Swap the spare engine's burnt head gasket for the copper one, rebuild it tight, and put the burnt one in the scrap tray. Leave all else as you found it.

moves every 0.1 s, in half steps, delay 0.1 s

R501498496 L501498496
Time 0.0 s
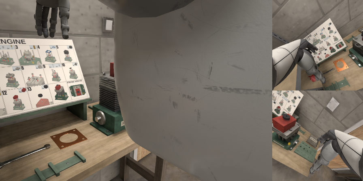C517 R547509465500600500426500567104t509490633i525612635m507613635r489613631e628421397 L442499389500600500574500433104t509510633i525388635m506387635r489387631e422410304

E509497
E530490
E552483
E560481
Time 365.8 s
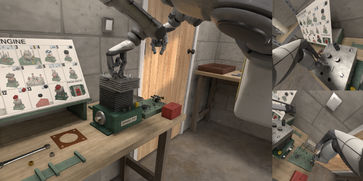C517 R531515480500600500428500569011t515531634i517570635m507547580r489544571e637449480 L483537435500600500598500521001t517462634i518437636m507451568r489453560e468458366

L502490496t500490497
L500482497t500490497
L501476499t501489497
L500478497t501489497
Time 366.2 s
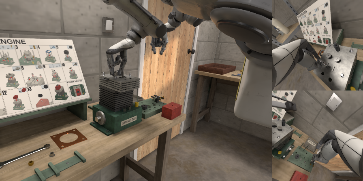C517 R531515480500600500428500569011t515531634i517570635m507547580r489544571e637450480 L483535435500600500598500521001t517462634i518437636m507451568r489453560e468457366

L500486497t501489497
hold
hold
L489484486
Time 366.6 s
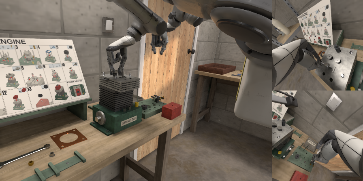C517 R531515480500600500428500569011t515531634i517570635m507547580r489544571e637450480 L483533435500600500598500521001t516462635i518437636m507451568r489453560e468456365

L478470471
L473472462500508500500
L470484460499516499500
L463492452499526499500
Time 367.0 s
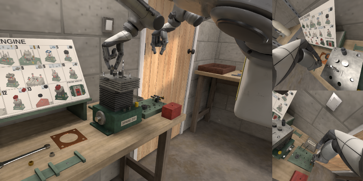C517 R531515480500600500428500569011t515531634i517570635m507547580r489544571e637449480 L478528430500600500599500517001t516462635i518437636m507451568r489453560e465453360

L458498444500534500500e458492421
L454504436500536500500
L450510432500536500500
L444526432500536500500
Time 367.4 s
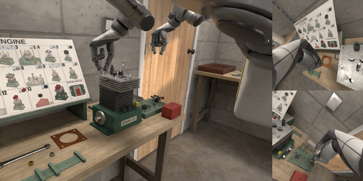C517 R531515480500600500428500569011t515531634i517570635m507547580r489544571e637450480 L469529419500600500600500493001t516462635i518437636m507451568r489453560e456451344

L440542430501536499500
L438554432501532499500e466536392
L440562433500530500500e474538400
L441564435500528500500e481542405
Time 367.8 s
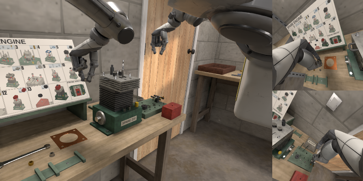C517 R531515480500600500428500569011t515531634i517570635m507547580r489544571e637450480 L456538405500600500595500468001t516462635i518437636m507451568r489453560e448457321

L439564436501526499500e487544405
L438566435501526499500e494540409
L438566435503526500500e499536415
L439566436503526500500
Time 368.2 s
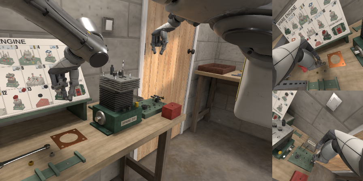C517 R531515480500600500428500569011t515531634i517570635m507547580r489544571e637450480 L443552391500600499586499450001t516462635i518437636m507451568r489453560e445465301

L441566438501526501500
L449566446500526500500
L460562458501524499500
L471558472503514500500
